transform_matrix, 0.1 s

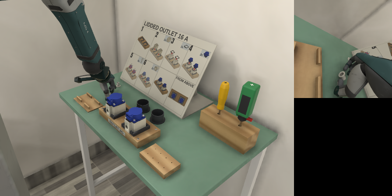R 497 -460 3, -10 -14 -99, 83 -56 0, 18, tips 17 24 107, 17 70 107, 6 43 74. Base. Camera -430 -175 608, 76 -37 -54, -44 -90 1
matrix: 0.554 0.827 -0.096 0.497 0.815 -0.563 -0.140 -0.460 -0.170 0.000 -0.986 0.003; gripper: 0.018; thumb: 0.017 0.024 0.107; index: 0.017 0.070 0.107; middle: 0.006 0.043 0.074
base: 0.000 0.000 0.000

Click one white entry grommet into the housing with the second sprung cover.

matrix: 0.556 0.826 -0.094 0.502 0.815 -0.564 -0.133 -0.452 -0.162 -0.003 -0.987 0.006; thumb: 0.016 0.024 0.107
base: 0.000 0.000 0.001
